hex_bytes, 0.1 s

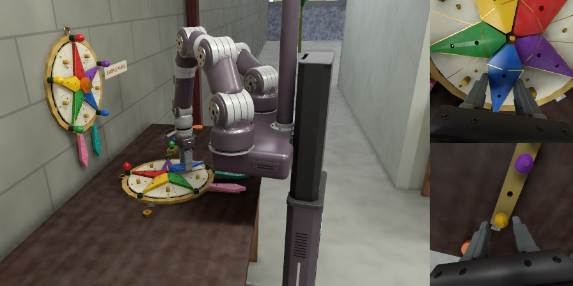R -171 573 1689, 0 100 -1, -95 0 -33, 42. L -124 589 1243, 1 100 0, -42 0 91, 47. Base. Camera 642, -1 37 93, 100 2 0

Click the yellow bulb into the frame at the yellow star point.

80280186B8008008008EE80480384F8088077F58CF800800800
